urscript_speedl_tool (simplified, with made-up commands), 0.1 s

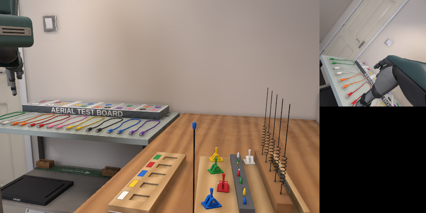R -559 138 1217, -13 88 46, -16 -48 86, 72, tips 15 -12 123, 16 105 124, 6 46 83. Base. Camera 342, 0 19 98, 100 1 0

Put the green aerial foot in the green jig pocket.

speedl(in_tool([0.000, 0.000, 0.000, 0.00, 0.00, 0.00]), a=5)
rq_move(65)
set_thumb([0.000, 0.000, 0.000])
set_index([0.000, 0.000, 0.000])
set_middle([0.000, 0.000, 0.000])
set_base([0.000, 0.000, 0.00])
